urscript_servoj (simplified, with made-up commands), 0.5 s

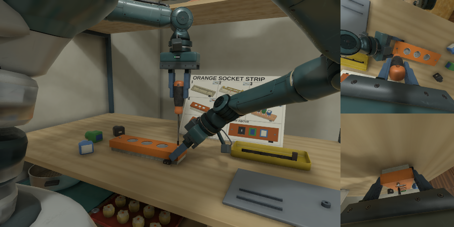R joints 54 47 -85 88 103 -37 -57, 467 -118 30, 14 67 -73, -98 20 0, 78. L joints 95 -10 -101 61 101 -83 62, 469 -113 214, -2 0 -100, 12 99 0, 33. Torso joints 462. Base. Camera -140 -244 281, 95 25 -20, 25 -97 1
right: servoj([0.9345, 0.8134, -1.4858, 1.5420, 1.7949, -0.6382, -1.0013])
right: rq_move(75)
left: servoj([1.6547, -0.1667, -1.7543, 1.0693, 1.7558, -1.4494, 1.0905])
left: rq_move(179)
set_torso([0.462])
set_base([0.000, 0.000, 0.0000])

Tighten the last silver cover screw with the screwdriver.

right: servoj([0.9339, 0.8122, -1.4867, 1.5403, 1.7937, -0.6367, -0.9990])
right: rq_move(98)
left: servoj([1.6843, -0.1537, -1.7923, 1.1084, 1.7891, -1.3997, 2.2433])
left: rq_move(255)
set_base([0.000, 0.000, -0.0001])
